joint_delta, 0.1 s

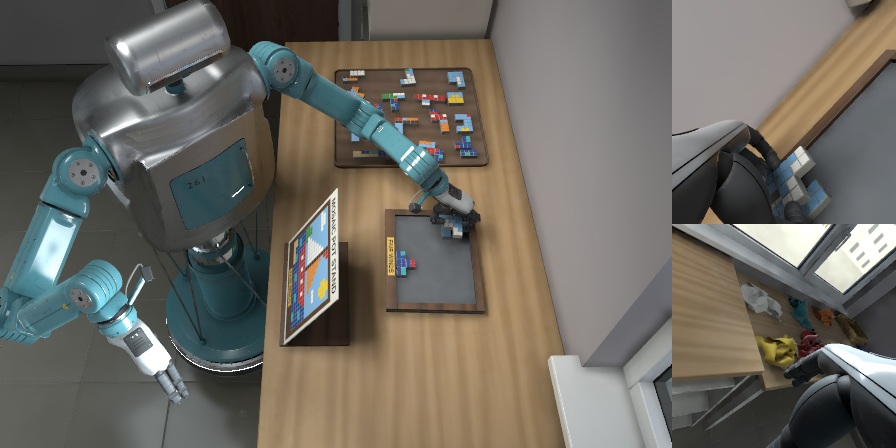R joints 48 56 -13 125 56 -102 36, 474 -330 230, 0 0 -100, 100 0 0, 96, tips 15 -12 123, 21 106 124, 4 106 125. L joints 27 40 -10 103 13 -92 54, 519 426 44, -1 0 -100, -73 -68 1, 26, tips 17 -19 107, 17 -74 108, 7 -45 63. Torso joints 289. Base. Camera 1015 -354 1299, -45 36 -82, 65 76 -2

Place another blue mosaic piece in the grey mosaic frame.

R499500502501501501500500 L554450454450443483532485t501490498i501510497m500500500 B500500500
